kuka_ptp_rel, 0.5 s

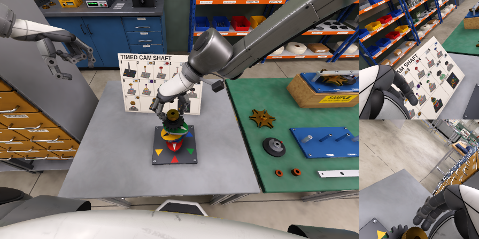R joints 123 39 -130 119 10 18 78, 434 63 236, 1 0 -100, -31 95 0, 50, tips 13 18 134, 26 84 135, 7 84 135, -11 43 71. L joints 22 121 -9 133 127 -41 12, 460 335 368, -11 -20 -97, -89 46 0, 34, tips 14 -16 125, 16 -86 126, 7 -47 80, -11 -44 71. Torso joints 726. Base. Head 6 53. Camera 128 9 616, 60 6 -80, 10 -100 0

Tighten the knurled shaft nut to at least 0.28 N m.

R: PTP_REL {A1 -2.08, A2 -12.89, A3 3.87, A4 -23.31, A5 -17.03, A6 42.38, A7 -27.67}
L: PTP_REL {A1 0.20, A2 0.20, A3 -0.12, A4 0.12, A5 0.15, A6 0.10, A7 0.00}
L: GRIP(33.7)
